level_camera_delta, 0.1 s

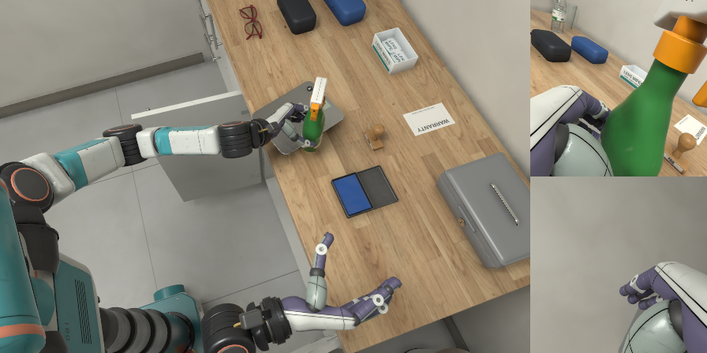R 126 548 114, 55 -8 83, 83 14 -54, 93, tips 15 -10 122, 21 103 119, 4 105 123, -13 105 119, -28 101 98. L 96 790 502, 84 54 -10, -12 0 -99, 74, tips 14 -5 123, 20 -94 122, 3 -93 123, -13 -89 119, -28 -89 104. Camera 1807, -2 91 42, 100 3 0

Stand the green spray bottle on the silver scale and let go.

R500500500500500500500 L481501546501493501485t506452486i500525501m501518498r500502500
